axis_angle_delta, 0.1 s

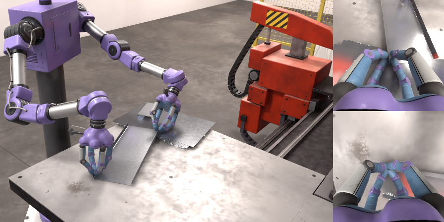R 560 -595 21, 1 -23 -97, 67 72 -16, 2, tips 0 -13 177, 12 -1 177, -1 9 176, -10 -1 179. L 703 -213 37, -10 -76 -64, -71 -40 58, 14, tips 0 19 178, 15 -1 177, 0 -15 177, -15 3 176. Camera 1132 -1671 898, -23 86 -45, 96 28 4

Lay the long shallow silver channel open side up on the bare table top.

right position: -0.2 -0.3 0.1; rotation: -0.78 0.21 -0.59 0.1; gripper: 0.0; thumb: -0.1 1.5 -1.0; index: -2.0 1.3 -1.4; middle: -0.4 -3.2 -2.5; ring: 3.4 -0.1 -2.6
left position: 0.1 0.2 0.7; rotation: -0.58 0.57 -0.58 0.2; gripper: 5.9; thumb: 0.0 1.8 0.0; index: 2.2 0.1 0.1; middle: 0.0 -3.0 0.0; ring: -2.4 -0.3 0.2
